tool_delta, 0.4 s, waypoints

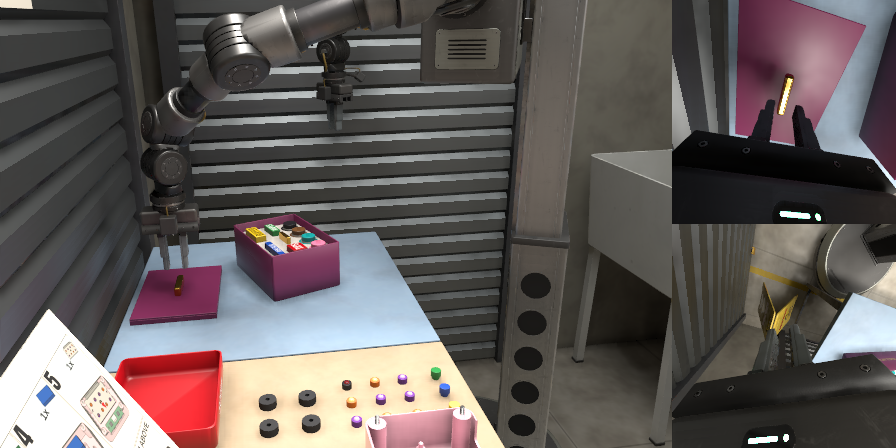R -9 296 1697, 0 100 0, 63 0 -78, 19. L -345 476 1128, 0 100 0, 99 0 15, 26. Base. Camera 553, -1 33 94, 100 2 0

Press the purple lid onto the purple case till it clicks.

R500500500500500500500 L504500547500500501500 B500500500
